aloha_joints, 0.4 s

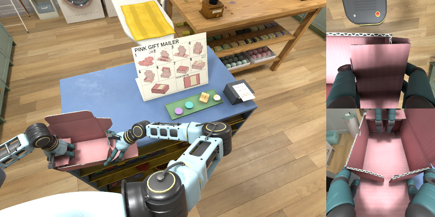R joints 54 59 -91 111 104 -30 30, 380 -64 827, 5 76 -65, 100 -6 0, 112, tips 20 -68 131, 19 90 116, -19 69 130, -19 -57 131. L joints 50 40 -73 109 58 -91 -29, 406 131 824, 0 1 -100, 6 100 1, 27, tips 19 26 129, 19 -17 128, -19 -15 127, -19 25 130. Torso joints 710. Base. Camera 26 -212 1627, 53 -17 -83, -27 -96 2
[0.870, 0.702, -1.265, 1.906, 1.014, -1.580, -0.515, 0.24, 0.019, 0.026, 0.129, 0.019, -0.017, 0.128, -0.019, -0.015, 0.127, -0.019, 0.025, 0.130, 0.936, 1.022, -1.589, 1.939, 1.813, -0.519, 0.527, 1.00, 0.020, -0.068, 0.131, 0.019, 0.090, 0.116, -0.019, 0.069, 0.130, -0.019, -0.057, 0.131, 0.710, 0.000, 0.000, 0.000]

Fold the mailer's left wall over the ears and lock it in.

[0.851, 0.687, -1.280, 1.871, 0.995, -1.541, -0.530, 0.33, 0.019, 0.025, 0.131, 0.019, -0.028, 0.131, -0.019, -0.027, 0.131, -0.019, 0.023, 0.130, 0.941, 1.007, -1.592, 1.931, 1.805, -0.522, 0.536, 1.00, 0.020, -0.066, 0.132, 0.019, 0.089, 0.117, -0.019, 0.068, 0.131, -0.019, -0.057, 0.131, 0.710, 0.000, 0.000, 0.000]
